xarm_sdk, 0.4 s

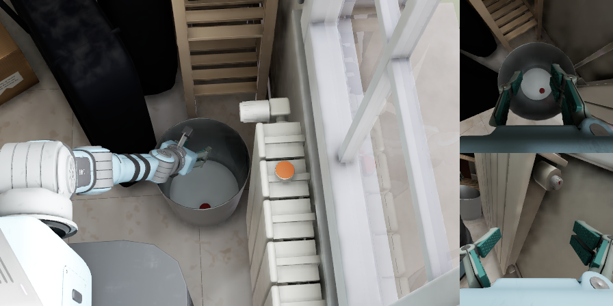R 375 -382 664, 61 73 -29, 78 -52 34, 120. L 239 511 409, 32 49 -81, 83 -55 0, 52. Camera 286 -86 1844, 3 38 -93, 100 -7 0
right.set_servo_cartesian([375.3, -382.4, 664.4, 130.8, -63.6, 102.4])
right.set_gripper_position(850)
left.set_servo_cartesian([239.0, 511.3, 409.1, -179.8, -35.9, 56.2])
left.set_gripper_position(371)

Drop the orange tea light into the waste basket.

right.set_servo_cartesian([375.1, -382.3, 664.2, 130.7, -63.6, 102.4])
left.set_servo_cartesian([266.9, 539.9, 479.1, -179.3, -41.5, 53.1])
